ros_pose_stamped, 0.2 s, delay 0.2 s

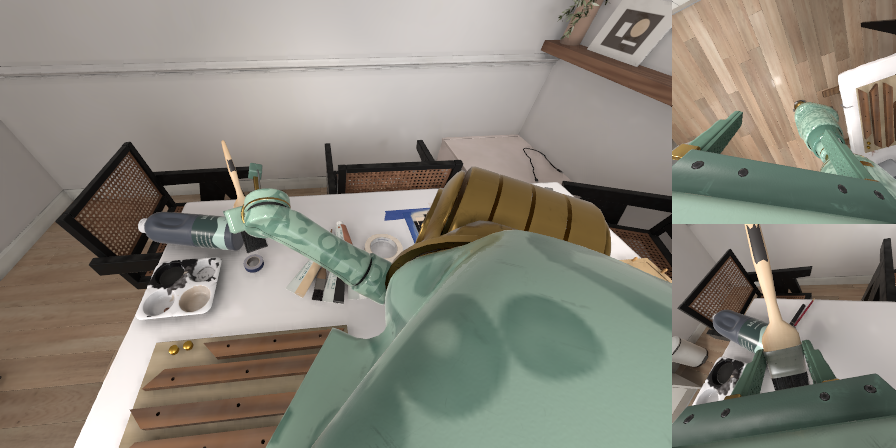R 520 -387 917, 72 -35 -61, -50 -86 -9, 50. L 386 433 1182, 0 0 -100, 0 -100 0, 110. Base. Head -62 45. Camera 109 -71 1363, 33 -62 -71, -88 -47 0
right_pose: {position: {x: 0.5203, y: -0.3869, z: 0.9175}, orientation: {x: 0.860, y: -0.252, z: 0.437, w: 0.074}}
right_gripper: {position: 0.0501}
left_pose: {position: {x: 0.3857, y: 0.4327, z: 1.1815}, orientation: {x: 1.000, y: 0.000, z: 0.000, w: 0.000}}
left_gripper: {position: 0.1100}
base: {forward: 0.0000, left: 0.0000, turn_left: 0.000}
head: {pan: -1.077, tilt: 0.792}

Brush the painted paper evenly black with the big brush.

right_pose: {position: {x: 0.4385, y: -0.4447, z: 0.9194}, orientation: {x: 0.869, y: -0.280, z: 0.403, w: 0.066}}
right_gripper: {position: 0.0403}
head: {pan: -1.076, tilt: 0.792}
